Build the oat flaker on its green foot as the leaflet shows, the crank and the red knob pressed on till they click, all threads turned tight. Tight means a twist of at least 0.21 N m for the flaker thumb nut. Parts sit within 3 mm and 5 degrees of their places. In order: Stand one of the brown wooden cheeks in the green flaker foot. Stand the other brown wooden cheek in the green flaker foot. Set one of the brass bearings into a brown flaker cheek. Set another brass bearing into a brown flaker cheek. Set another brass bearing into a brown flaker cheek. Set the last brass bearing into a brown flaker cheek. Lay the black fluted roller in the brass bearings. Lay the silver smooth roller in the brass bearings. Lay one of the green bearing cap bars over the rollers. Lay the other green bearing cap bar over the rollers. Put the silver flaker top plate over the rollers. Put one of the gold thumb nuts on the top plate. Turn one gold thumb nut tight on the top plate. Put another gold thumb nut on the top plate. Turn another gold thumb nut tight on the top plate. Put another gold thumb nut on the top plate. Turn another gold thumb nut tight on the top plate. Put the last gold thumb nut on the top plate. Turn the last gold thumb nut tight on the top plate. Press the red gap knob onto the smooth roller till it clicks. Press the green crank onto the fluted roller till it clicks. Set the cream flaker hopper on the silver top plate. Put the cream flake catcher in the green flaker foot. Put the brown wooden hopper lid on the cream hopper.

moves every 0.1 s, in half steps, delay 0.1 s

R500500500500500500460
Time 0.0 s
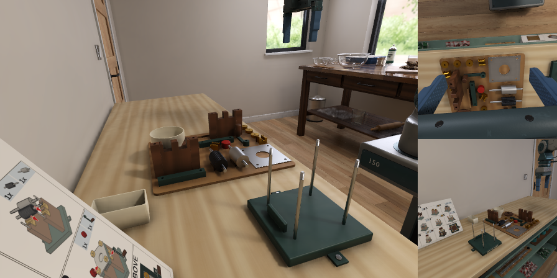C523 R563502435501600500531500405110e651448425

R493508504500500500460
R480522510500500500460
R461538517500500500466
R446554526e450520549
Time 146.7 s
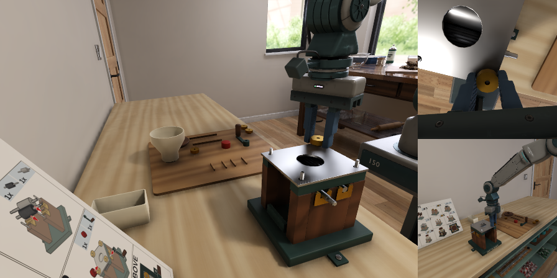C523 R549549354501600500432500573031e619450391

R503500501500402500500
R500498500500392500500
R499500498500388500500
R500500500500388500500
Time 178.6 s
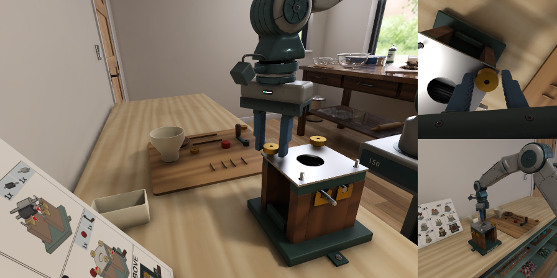C523 R525549347500600501413500549037e602461377

R500500500500380500500
R500500500500380500500
R500500500500378500500
R500500500500378500500e487504529
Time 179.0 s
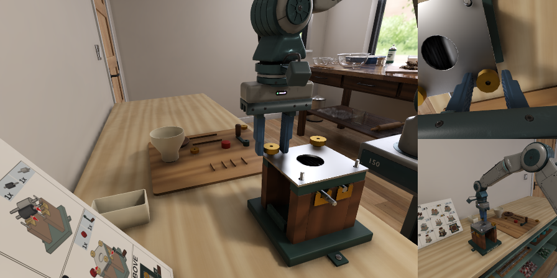C523 R525549347500600500406500465037e601461382

R501500502500380500500
R501500502500380500500
R503500501502380499500
R500500500502380499500
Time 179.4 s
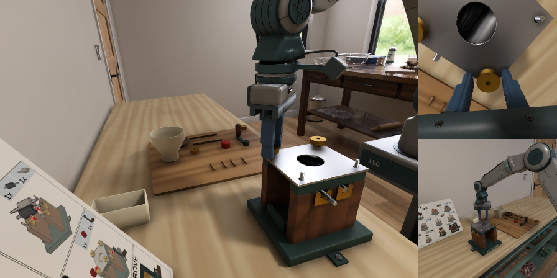C523 R525549347500600500468500405037e598461387

R498500501500380500500
R500500500500380500500
R501500502500380500500e484508531
R500500500500378500500
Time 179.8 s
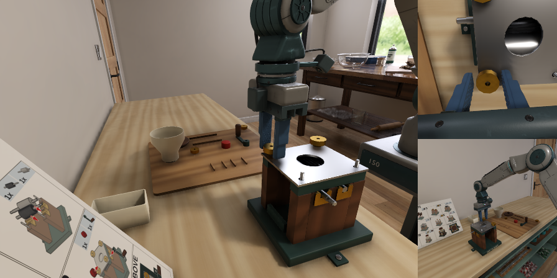C523 R525549347501600500552500414037e596463392

R499500503500378500500
R500500500500380500500
R500500500500380500500
R498500501500380500500
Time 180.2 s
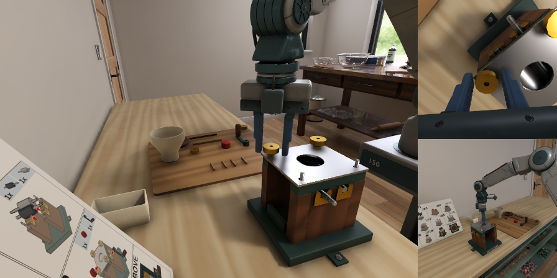C523 R525549347501600500599499485037e593465398

R498502501500380500500
R500500500500380500500e477518532
R500500500500382500500
R498500501500390500500
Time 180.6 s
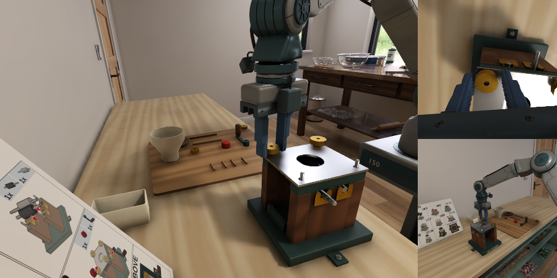C523 R525550347501600500575499566037e588468405

R499500498500406500500
R499500498500444500500
R500500500500480500500
hold
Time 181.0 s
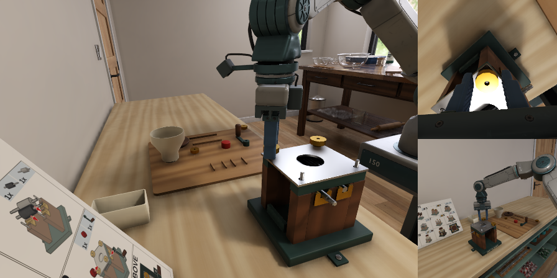C523 R524550347501600501529499596037e586470407

R502500499500500500500
R500500500500506500463
R500500500500538500500
R501500502500574500500
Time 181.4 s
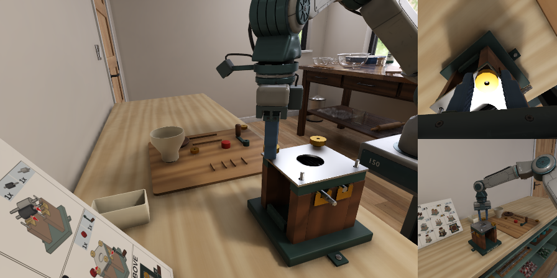C523 R525550347502600500539499592028e587470406

R501500502500600500500
R504500502500614500500e519484477
R504500502500620500500
R504500502500622500500
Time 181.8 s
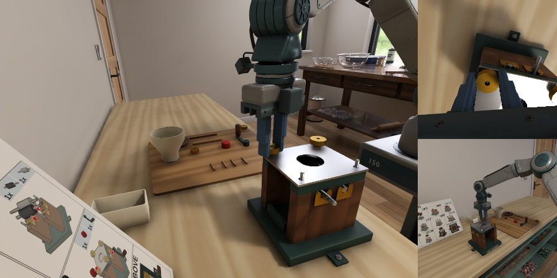C523 R525550347501600500592499538027e591466402

R503500501502622499500
R503500501502622499500
R503500501500622500500
R503500501500620500500
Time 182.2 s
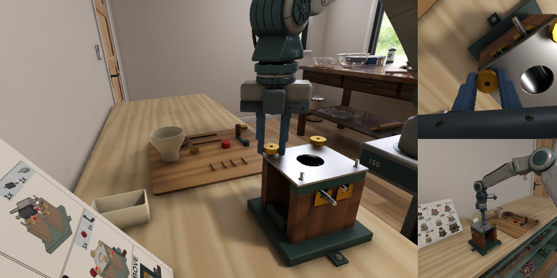C523 R525550347500600500588500452027e595463395

R503500501500620500500
R503500501499620498500e511494479
R502500499499622498500
R502500499499622498500
